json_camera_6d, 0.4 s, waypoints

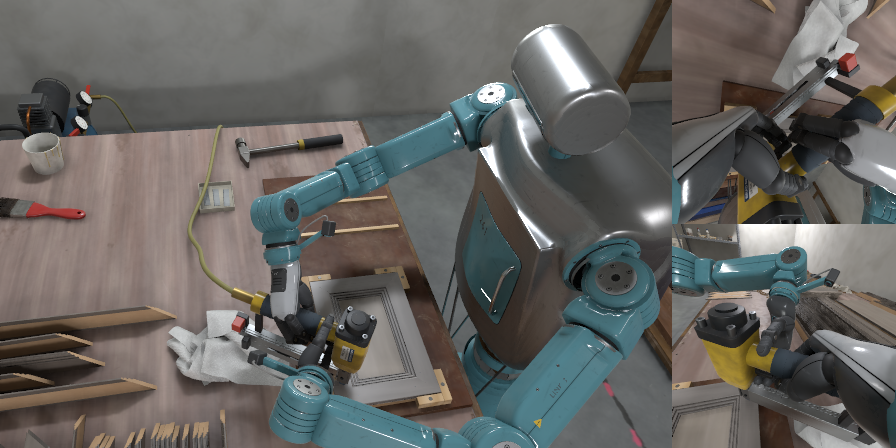R -40 192 990, 46 75 48, -36 65 -66, 0, tips 13 44 122, 17 53 123, 5 51 122. L -16 192 974, 31 -65 69, 11 -70 -71, 50, tips 15 -9 124, 21 -71 125, 4 -77 124. Base. Camera 1784, 8 -71 -70
{"right": {"position": [-0.040, 0.192, 0.990], "rotation": [0.810, -0.130, -0.572, -0.363, 0.654, -0.664], "gripper": 0.000, "thumb": [0.013, 0.044, 0.122], "index": [0.017, 0.053, 0.123], "middle": [0.005, 0.051, 0.122]}, "left": {"position": [-0.016, 0.192, 0.974], "rotation": [-0.944, -0.295, 0.144, 0.109, -0.696, -0.710], "gripper": 0.050, "thumb": [0.015, -0.009, 0.124], "index": [0.021, -0.071, 0.125], "middle": [0.004, -0.077, 0.124]}, "base": [0.000, 0.000, 0.000]}

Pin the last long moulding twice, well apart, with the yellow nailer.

{"right": {"position": [-0.038, 0.191, 0.989], "rotation": [0.813, -0.129, -0.567, -0.360, 0.655, -0.665], "gripper": 0.000, "thumb": [0.019, 0.066, 0.111], "index": [0.020, 0.036, 0.115], "middle": [0.005, 0.049, 0.120]}, "left": {"position": [-0.015, 0.194, 0.976], "rotation": [-0.946, -0.290, 0.145, 0.108, -0.703, -0.703], "gripper": 0.023, "thumb": [0.018, -0.050, 0.114], "index": [0.021, -0.053, 0.119], "middle": [0.004, -0.065, 0.122]}, "base": [0.000, 0.000, 0.000]}
